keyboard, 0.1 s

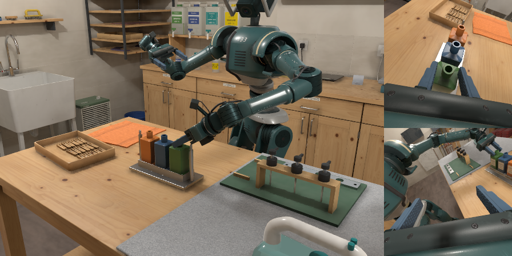R -79 249 1578, 65 32 -69, -76 22 -62, 110. L -43 432 1087, -73 55 40, 49 1 87, 42. Base. Camera 565, 0 33 94, 100 1 0

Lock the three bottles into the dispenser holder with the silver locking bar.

L> r3
